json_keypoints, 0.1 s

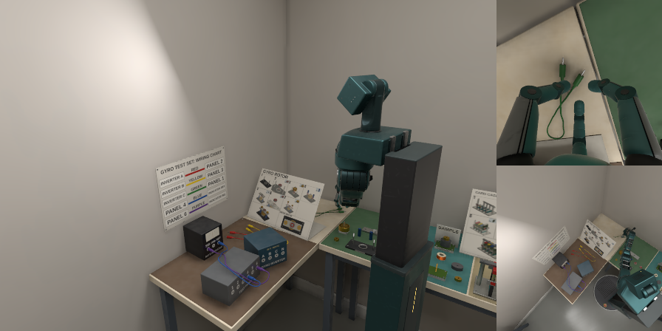R 427 -524 57, 7 -5 -100, -74 66 -8, 34, tips 0 -25 153, 22 13 152, -22 13 153. Base. Camera -456 961 867, 72 -62 -31, -67 -75 -4
{"arm": {"points": [419.1, -517.1, 176.5, 447.1, -541.5, 59.2, 406.9, -505.6, 54.6], "thumb": [0.0, -25.1, 152.5], "index": [21.9, 12.7, 152.4], "middle": [-22.1, 12.8, 152.5]}, "base": [0.0, 0.0, 0.000]}

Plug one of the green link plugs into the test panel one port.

{"arm": {"points": [418.3, -515.7, 163.3, 446.3, -540.4, 46.1, 406.2, -504.7, 41.4], "thumb": [0.0, -24.9, 152.5], "index": [21.9, 12.9, 152.3], "middle": [-22.1, 13.0, 152.5]}, "base": [0.1, 0.0, 0.000]}
